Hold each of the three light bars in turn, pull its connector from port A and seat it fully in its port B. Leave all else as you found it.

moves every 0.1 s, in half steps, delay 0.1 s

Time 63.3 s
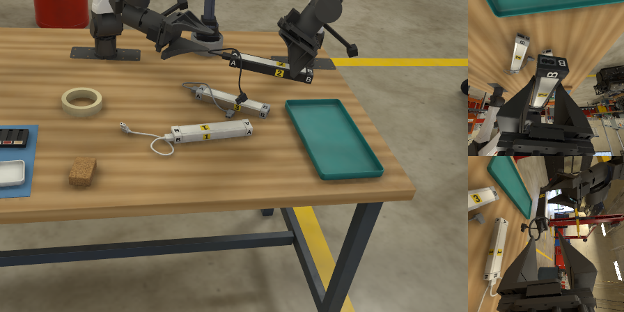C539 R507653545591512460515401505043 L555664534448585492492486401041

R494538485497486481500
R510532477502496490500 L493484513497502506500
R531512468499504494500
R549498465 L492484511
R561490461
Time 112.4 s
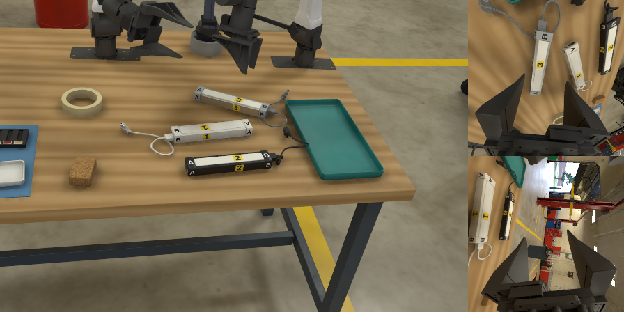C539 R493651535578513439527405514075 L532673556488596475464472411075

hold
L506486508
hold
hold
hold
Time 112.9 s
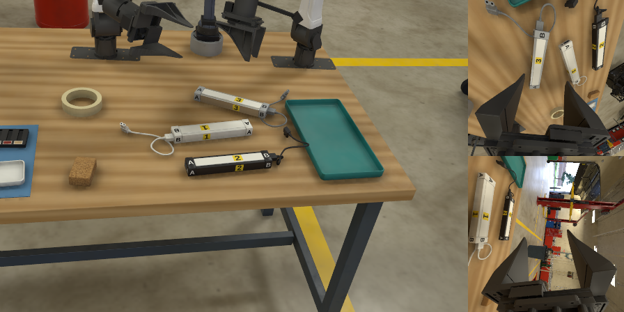C539 R493651535578513439527405514075 L533670557488596474464472411075

hold
hold
hold
hold
hold
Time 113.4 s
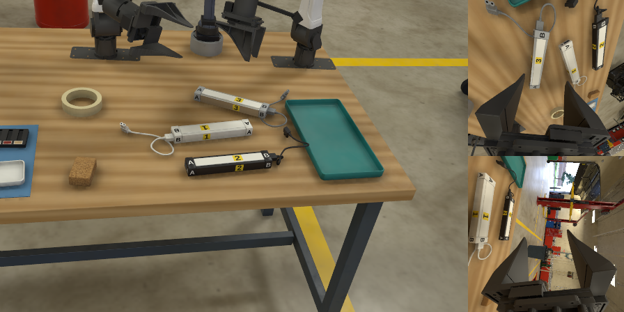C539 R493651535578513439527405514075 L533670557488596474464472411075

done
